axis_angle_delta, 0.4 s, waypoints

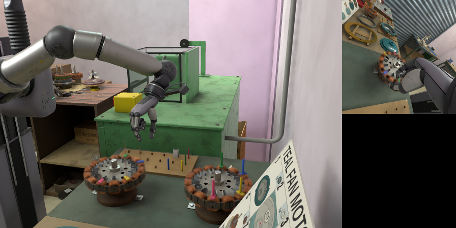R 534 -232 138, 7 -17 -98, -70 -71 7, 15, tips 12 20 105, 13 59 105, 5 37 62, -8 34 55. Base. Camera 712 -982 449, -13 94 -31, 99 13 -3

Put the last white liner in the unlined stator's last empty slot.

position: 6.2 14.0 -7.2; rotation: 0.11 -0.08 0.99 33.0; thumb: 0.0 0.0 0.0; index: 0.0 0.0 0.0; middle: 0.0 0.0 0.0; ring: 0.0 0.0 -0.1
base: 0.0 0.0 0.0
